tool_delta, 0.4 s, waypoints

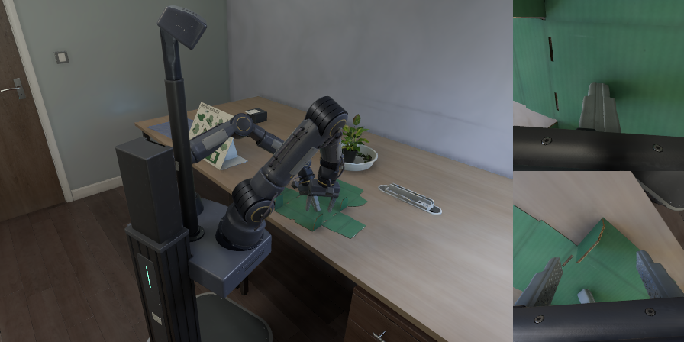R 247 746 1107, -11 99 8, -99 -11 -4, 80. L 268 833 1231, 32 88 -36, -57 48 67, 0. Base. Camera 848, 0 46 89, 100 0 0

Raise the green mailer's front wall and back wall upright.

R502495504502503467500 L503505512499501500500 B500500500
